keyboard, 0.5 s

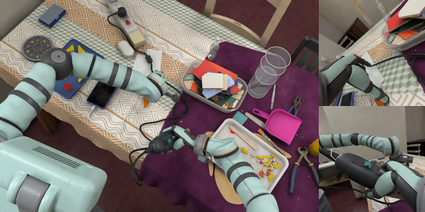R 63 1000 360, -84 48 -26, -37 -16 92, 14, tips 7 15 106, 21 47 104, 4 34 92. L 64 1112 613, 0 100 1, -10 1 -99, 59, tips 13 9 104, 13 -89 104, 5 -36 63. Base. Camera 1155, 6 90 44, 100 -7 0

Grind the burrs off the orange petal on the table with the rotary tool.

R> x13 L> a9 f2 s9 e16 x27 thumb 0 -20 1 index 0 19 1
